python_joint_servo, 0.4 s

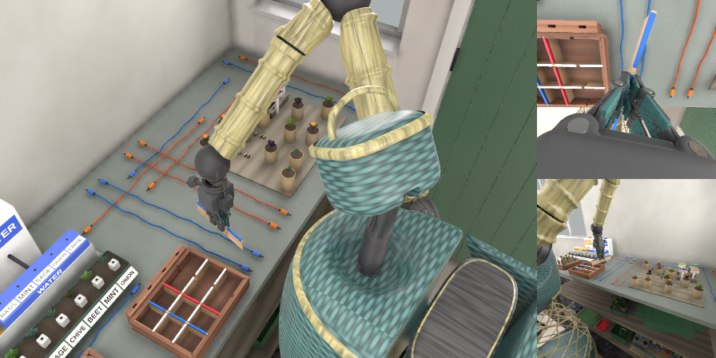R joints 141 24 40 134 -64 -47 -96, 507 -75 966, 0 -1 -100, -12 -99 1, 4. Torso joints 613. Base. Camera -104 493 2060, 41 -53 -75, -78 -62 1
arm.servo_j([2.460, 0.423, 0.690, 2.331, -1.117, -0.814, -1.671])
arm.gripper.move(0.004)
torso.move(0.613)
base.move(0.000, 0.000, 0.000)

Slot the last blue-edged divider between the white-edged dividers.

arm.servo_j([2.389, 0.265, 0.831, 2.317, -1.130, -0.776, -1.701])
arm.gripper.move(0.000)
